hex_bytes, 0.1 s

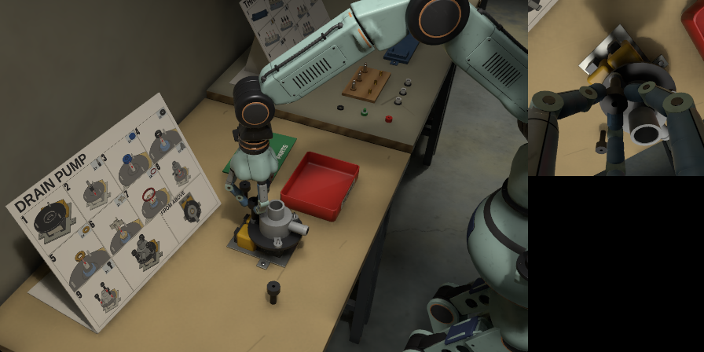R -15 862 916, 0 100 0, 99 0 -12, 21, tips 0 -20 146, 15 9 146, -16 8 146. Base. Camera 976, 0 65 76, 100 -1 0

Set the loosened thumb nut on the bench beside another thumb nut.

7FA802797800800800F41800800800800800800800800800800800800
